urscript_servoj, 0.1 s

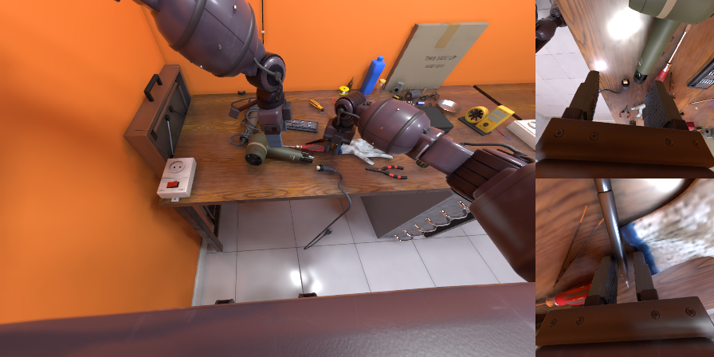R joints 60 48 -42 78 -119 87 60, 711 -287 15, -1 0 -100, -46 -89 0, 23. L joints 130 28 -125 89 -45 39 131, 633 -60 157, -6 -20 -98, 96 -28 0, 60. Torso joints 168. Camera 236 -5 511, 57 -4 -82, -6 -100 0
servoj([1.0444, 0.8408, -0.7323, 1.3658, -2.0750, 1.5231, 1.0558]) # right
rq_move(192) # right
servoj([2.2776, 0.4850, -2.1754, 1.5564, -0.7830, 0.6736, 2.2935]) # left
rq_move(93) # left
set_torso([0.168])

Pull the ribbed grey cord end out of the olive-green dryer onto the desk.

rq_move(254) # right
